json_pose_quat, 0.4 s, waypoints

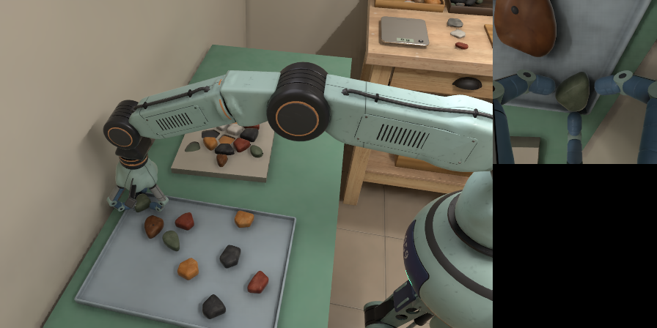R 719 -93 16, 9 -6 -99, 93 -35 11, 48, tips 0 -32 132, 28 16 132, -28 16 132. Base. Camera 388 532 765, 9 -72 -69, -99 -11 -1
{"arm": {"position": [0.719, -0.093, 0.016], "rotation": [0.050, 0.822, 0.567, 0.022], "gripper": 0.048, "thumb": [0.000, -0.032, 0.132], "index": [0.028, 0.016, 0.132], "middle": [-0.028, 0.016, 0.132]}, "base": [0.000, 0.000, 0.000]}

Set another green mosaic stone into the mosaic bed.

{"arm": {"position": [0.719, -0.093, 0.015], "rotation": [0.051, 0.822, 0.567, 0.023], "gripper": 0.039, "thumb": [0.000, -0.028, 0.132], "index": [0.024, 0.013, 0.132], "middle": [-0.024, 0.014, 0.132]}}
